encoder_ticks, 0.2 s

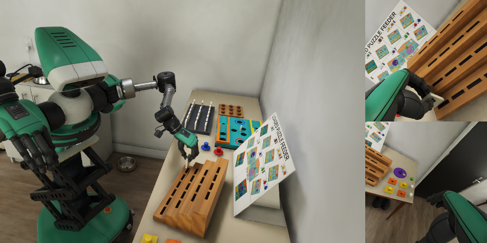R joints 32 115 25 107 113 -85 26, 438 -348 366, 0 0 -100, 100 0 0, 96, tips 15 -12 123, 21 106 124, 4 106 125, -13 107 122, -28 104 102. L joints 120 51 -101 115 56 -80 75, 585 179 95, 6 12 -99, -98 -17 -8, 3, tips 15 -37 124, 24 -55 125, 6 -55 125, -10 -42 56, -22 -41 51. Torso joints 132. Base. Camera 972 -601 755, -42 77 -48, 86 51 7
2415,3354,2330,3265,3331,1078,2341,96,15,-12,123,21,106,124,4,106,125,-13,107,122,-28,104,102,3417,2630,899,3353,2689,1135,2904,3,15,-37,124,24,-55,125,6,-55,125,-10,-42,56,-22,-41,51,132,0,0,2048

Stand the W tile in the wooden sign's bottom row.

2415,3354,2330,3265,3331,1078,2341,96,15,-12,123,21,106,124,4,106,125,-13,107,122,-28,104,102,3406,2633,894,3352,2678,1152,2895,0,16,-50,119,23,-49,123,5,-48,122,-10,-42,57,-21,-41,51,132,0,0,2048
